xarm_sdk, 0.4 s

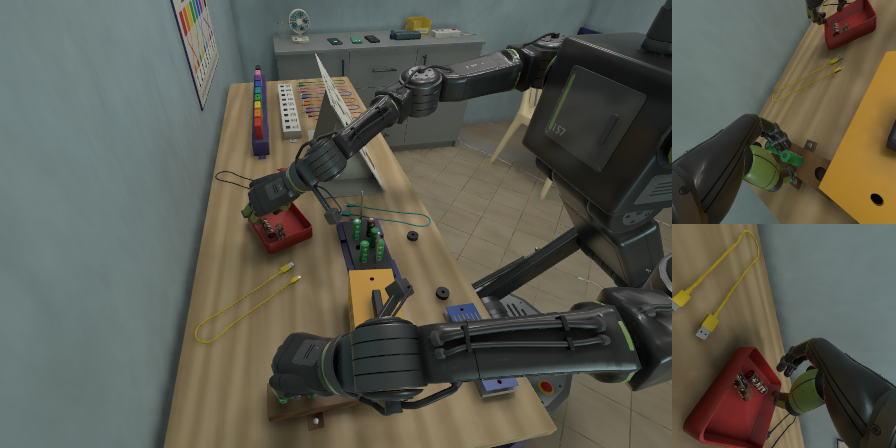R 726 -97 76, 18 -56 -81, 95 30 0, 28, tips 15 25 125, 24 68 125, 6 68 125, -10 40 66, -22 40 59. L 671 290 68, 0 0 -100, -79 61 0, 27, tips 15 -26 125, 23 -68 126, 6 -68 126, -10 -40 66, -22 -39 60. Base. Camera 671 503 566, -13 -73 -67, -98 18 0
right.set_servo_cartesian([726.0, -97.2, 75.6, -179.7, 36.2, 107.9])
right.set_gripper_position(245)
right.move_thumb(14.6, 25.5, 124.7)
right.move_index(23.6, 68.3, 125.3)
right.move_middle(6.3, 67.9, 125.2)
right.move_ring(-9.9, 40.2, 65.8)
right.move_little(-21.8, 39.6, 59.0)
left.set_servo_cartesian([670.9, 290.2, 68.1, 180.0, -0.3, -127.4])
left.set_gripper_position(240)
left.move_thumb(14.8, -25.9, 124.5)
left.move_index(23.4, -67.9, 125.7)
left.move_middle(5.9, -68.2, 125.8)
left.move_ring(-9.9, -39.8, 65.9)
left.move_little(-21.6, -38.9, 59.9)
base.move(0.0, 0.0, 0.0)

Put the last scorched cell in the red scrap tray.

right.set_servo_cartesian([667.8, -82.7, 138.1, -179.3, 31.9, 113.4])
right.set_gripper_position(242)
right.move_thumb(14.7, 25.5, 124.7)
right.move_index(23.5, 68.1, 125.3)
right.move_middle(6.3, 68.3, 125.3)
right.move_ring(-9.9, 40.5, 65.2)
right.move_little(-20.8, 38.6, 60.0)
left.set_servo_cartesian([670.7, 289.9, 68.4, 180.0, -0.3, -127.4])
left.set_gripper_position(243)
left.move_thumb(14.9, -25.7, 124.5)
left.move_index(23.2, -67.7, 125.9)
left.move_middle(5.8, -68.4, 125.8)
left.move_ring(-10.0, -39.8, 65.8)
left.move_little(-21.4, -38.9, 60.0)
